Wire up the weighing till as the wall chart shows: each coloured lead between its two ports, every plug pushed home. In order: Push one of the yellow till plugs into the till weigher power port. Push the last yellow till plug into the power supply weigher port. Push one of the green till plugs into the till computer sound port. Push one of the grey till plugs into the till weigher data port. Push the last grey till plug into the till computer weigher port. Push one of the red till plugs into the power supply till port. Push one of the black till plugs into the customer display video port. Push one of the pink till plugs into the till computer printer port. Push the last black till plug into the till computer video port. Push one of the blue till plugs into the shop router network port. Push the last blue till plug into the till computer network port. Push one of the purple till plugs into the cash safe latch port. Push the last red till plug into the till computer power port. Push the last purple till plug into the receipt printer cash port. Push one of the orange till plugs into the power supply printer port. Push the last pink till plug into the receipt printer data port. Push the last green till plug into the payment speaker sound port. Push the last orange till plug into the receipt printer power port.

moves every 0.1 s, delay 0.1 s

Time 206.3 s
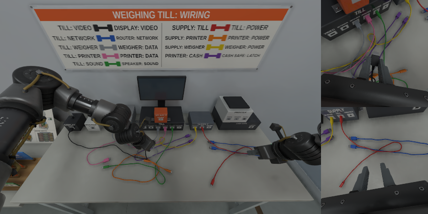C542 R609633317493591541599500517030e659551251 L489642336534587537573500432019e414548322 E500542

L472521517500478501500
L476523519500478500500e503514500
L481522524500479500500e509512501
L487520529500479500500
L491517531500479501500
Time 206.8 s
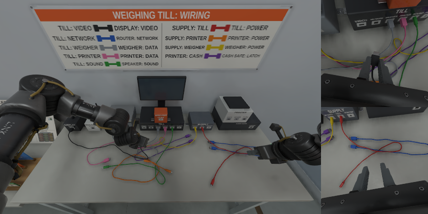C542 R609633317493591541599500517030e659551251 L478653346519587546593499463019e412554322 E500542

L495513528500479501500
L497509524501479500500
L498506517501482500500
L498504511501486500500
L499501506500492500500
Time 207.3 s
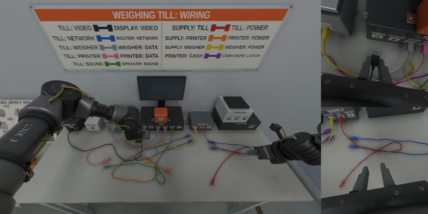C542 R609633317493591541599500517030e659551251 L475658358503587550600500495019e422560324 E500542

hold
L499500500
hold
hold
hold
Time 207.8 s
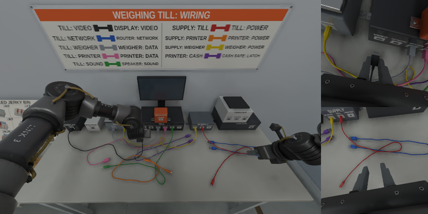C542 R609633317493591541599500517030e659551251 L475659359500587550600500500019e424561324 E500542

hold
L501500500
hold
hold
hold
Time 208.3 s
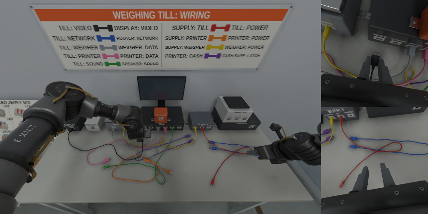C542 R609633317493591541599500517030e659551251 L475659359500587550600500500019e425561324 E500542

L500499505
L500499511
L500499516
L500500517
L500500515
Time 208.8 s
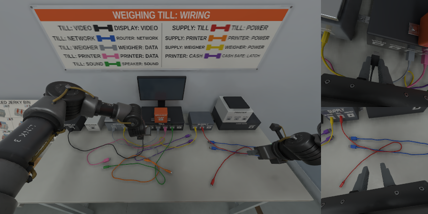C542 R609633317493591541599500517030e659551251 L475658363500587550600500500019e425561324 E500542

L500500511
L500499507
L500499506
L500500506
L500500506
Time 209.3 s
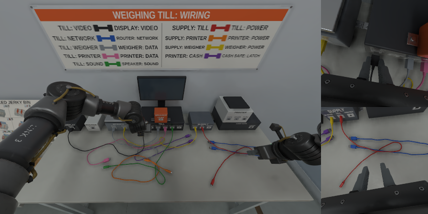C542 R609633317493591541599500517030e659551251 L475658368500587550600500500019e425561324 E500542

L499500507
L499500509
L500500510
L500500511
L500500512
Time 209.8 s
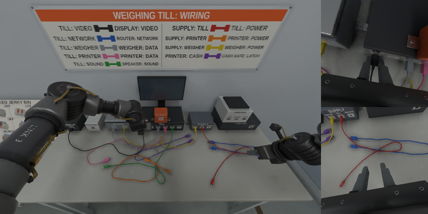C542 R609633317493591542599500517030e659551252 L475659370500587548600500500019e426561325 E500542

L500500513
hold
hold
L500500507
L500500503
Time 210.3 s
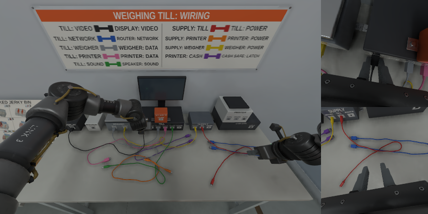C542 R609633317493591542599500517030e659551252 L475659371500588548600500500019e427562325 E500542

L500500500
L500500498
L500500498501500500500
hold
hold
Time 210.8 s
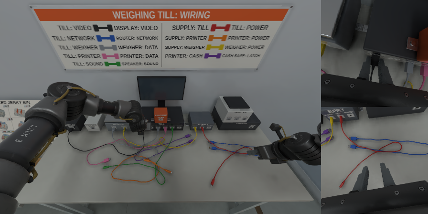C542 R609633317493591541599500517030e659551251 L475659370500586550600500500019e426561324 E500542

L500499498500500500511
Le502495501
L500499499
hold
R499500501500499500500 L500500499
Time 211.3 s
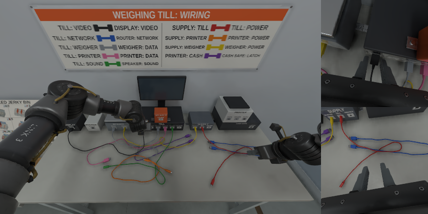C542 R609633317493591541599500517030e659551251 L475658370500586550600500500030e427560324 E500542

R497502504500495500500 L500496495
R493505507501490500500 L499491489
R490508510501484500500 L498483480
R487510513502481501496 L496477472
R485511517502479501500 L485474465499501500500
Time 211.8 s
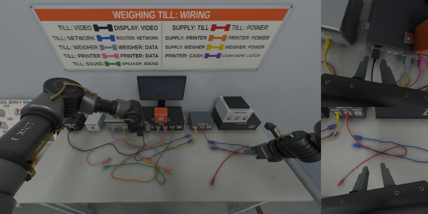C542 R606635320487590540595500532030e659552252 L475654364500586550600500500030e425558324 E500542

R484512518502479501500 L473474463499502500500
R483512519502479501500 L461477464498502500500
R482512518502479501500 L454481467498503501500
R483513517501479501500 L450485469498503501500e450482483
R483513517501479501500 L449487471498503500500
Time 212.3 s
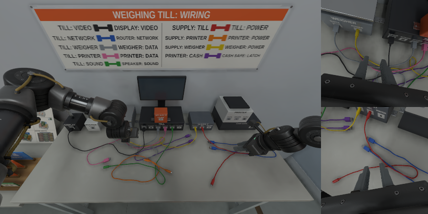C542 R598641329471589535577500563026e656554261 L459642347502587549600500497030e409548321 E500542

R484514517501480501500 L448488473498503500500
R484515516501480501500 L447489473498503500500
R485515516502479502500 L446489474498503501500
R486516515501479502500e484504529 L446490474498503500500
R489517511501479502500 L447490475498503500500
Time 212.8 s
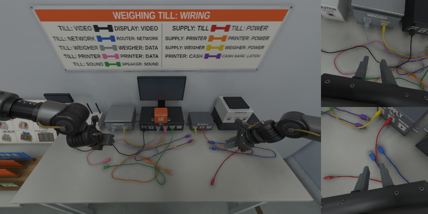C542 R590649337458588524550500586026e651557274 L434637334504589546600500491030e380544306 E500542

R492516506501480501500 L447490475498503500500
R496514501501483501500 L447490475498503501500e449502428
R499511499501486501500 L447491474499503501500e455505424
R501506499 L452493476499503500500e464507428
R500503499500497500500 L459495479498503500500
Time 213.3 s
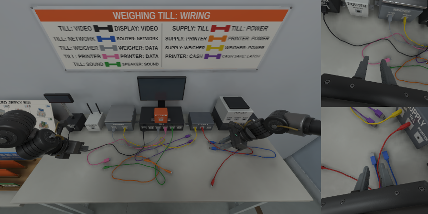C542 R588656339452587512525500597026e644559284 L410633323506590544599500487030e352545273 E500542

L470499486498503500500
L481504491
L491505497499501501500
hold
hold
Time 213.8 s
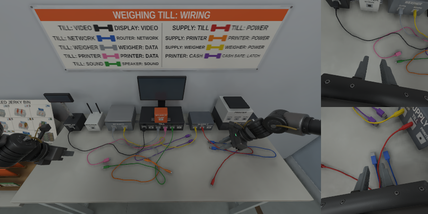C542 R588656339451587511522500598026e644559285 L397632316507591542598500483030e345549253 E500542

hold
hold
R495502501500500500497
R490505502500499500500
R486509502
R485512502500498500500
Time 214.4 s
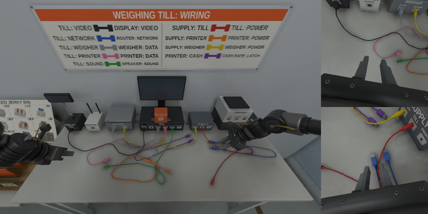C542 R586657340451587511522500598023e643560286 L396632316507591541598500483030e345549253 E500542

R489515502
R493515501
R498513500500499500500
R499509498
R499505492
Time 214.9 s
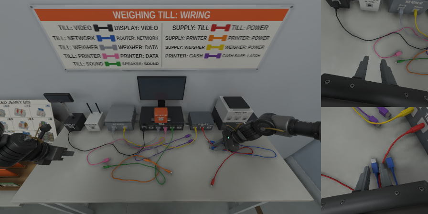C542 R581663340451587510520500598023e639564289 L397632316507591541598500483030e345549253 E500542

R498502486
R498501488
R499502494500500500493
R500502501
R501502503
